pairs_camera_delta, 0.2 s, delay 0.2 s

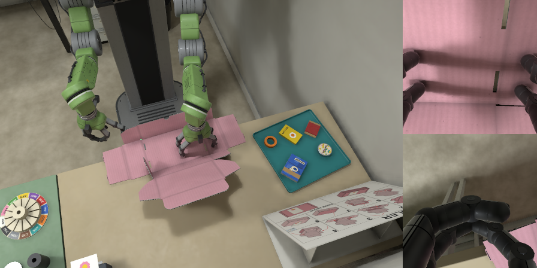R -378 4 1158, -3 48 88, 100 6 0, 65, tips 18 22 112, 18 104 128, -18 7 144, -18 -4 144. L -18 42 1151, -1 49 87, 94 -28 17, 101, tips 18 58 147, 18 -59 147, -18 -58 146, -18 59 147. Base. Camera 1826, 1 -48 -88

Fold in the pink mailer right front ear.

R: position x=+16 y=+53 z=-40 rotation rx=-0.1 ry=-7.3 rz=-12.0 grip=+3 thumb thumb_x=+0 thumb_y=+0 thumb_z=+0 index index_x=+0 index_y=+5 index_z=-5 middle middle_x=+0 middle_y=-11 middle_z=-5 ring ring_x=+0 ring_y=+13 ring_z=-7 | L: position x=-1 y=+2 z=+11 rotation rx=+0.7 ry=+0.2 rz=+0.3 grip=-15 thumb thumb_x=+0 thumb_y=+0 thumb_z=+0 index index_x=+0 index_y=+5 index_z=+1 middle middle_x=+0 middle_y=+0 middle_z=+0 ring ring_x=+0 ring_y=-10 ring_z=+2 | base forward=+0 left=+0 turn_left=+0.0
